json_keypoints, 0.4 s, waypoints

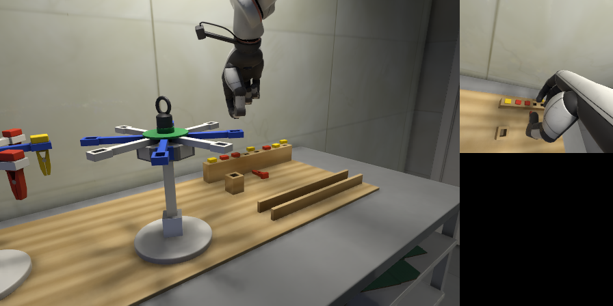R 803 137 193, -9 0 -100, 98 -17 -9, 16, tips 24 39 155, 24 93 157, 9 61 105, -14 57 94, -30 56 84. Base. Camera 64 407 329, 91 -31 -29, -33 -94 -2
{"arm": {"points": [813.8, 137.2, 312.6, 785.1, 139.7, 194.7, 820.8, 133.7, 191.5], "thumb": [24.1, 39.3, 155.3], "index": [24.3, 92.6, 156.6], "middle": [8.5, 61.5, 105.2], "ring": [-13.9, 56.8, 94.0], "little": [-30.2, 55.7, 84.1]}, "base": [0.0, 0.0, 0.000]}

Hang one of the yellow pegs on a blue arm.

{"arm": {"points": [904.1, 47.3, 228.8, 886.8, 43.6, 109.0, 920.0, 48.5, 108.7], "thumb": [24.6, 41.1, 153.9], "index": [24.5, 90.3, 155.9], "middle": [8.5, 61.9, 105.4], "ring": [-13.9, 57.8, 94.0], "little": [-30.2, 55.8, 85.1]}, "base": [0.0, -0.1, 0.000]}
